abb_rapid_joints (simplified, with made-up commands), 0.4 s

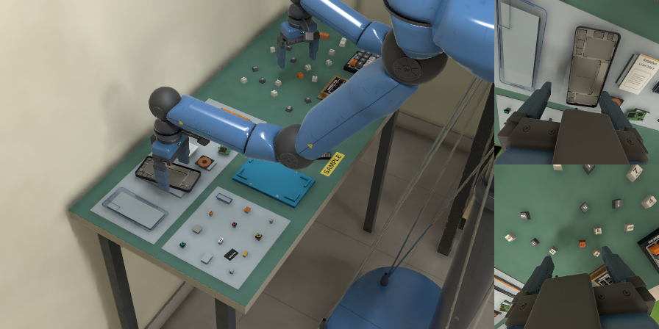R joints 1 26 78 0 -104 28, 589 -227 967, 0 0 -100, -49 -87 0, 94. L joints 13 28 72 0 -100 0, 587 331 945, -1 0 -100, 22 -98 0, 94. Torso joints 794. Base. Camera -253 1144 2128, 42 -57 -71, -80 -60 0
T_ROB_R: MoveAbsJ [1.2,26.0,78.2,0.0,-104.3,27.9], v10, fine, tool0;
T_ROB_R: g_MoveTo 94.0;
T_ROB_L: MoveAbsJ [12.9,27.7,71.5,-0.1,-99.7,-0.4], v10, fine, tool0;
T_ROB_L: g_MoveTo 94.0;
Set_torso [794.0];
Set_base [0.0,0.0,0.0];

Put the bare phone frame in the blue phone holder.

T_ROB_R: MoveAbsJ [2.2,26.1,78.0,0.1,-104.3,27.9], v30, fine, tool0;
T_ROB_L: MoveAbsJ [10.8,33.0,61.8,0.0,-94.7,3.1], v100, fine, tool0;
Set_base [0.2,0.1,0.0];
